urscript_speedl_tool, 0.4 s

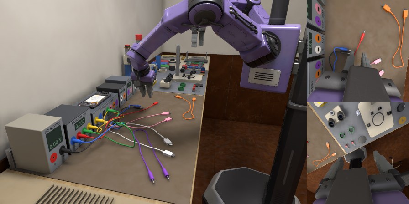R 258 152 1294, 0 100 0, 54 0 84, 94. L -29 330 933, 15 91 38, 93 0 -36, 23. Base. Camera 412, 0 37 93, 100 0 0

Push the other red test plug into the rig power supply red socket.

speedl(in_tool([0.000, 0.000, 0.000, 0.00, 0.00, 0.00]), a=5) # right
rq_move(1) # right
speedl(in_tool([0.040, 0.002, 0.037, -0.11, 0.05, 0.20]), a=5) # left
rq_move(191) # left
set_base([0.000, 0.000, 0.000])
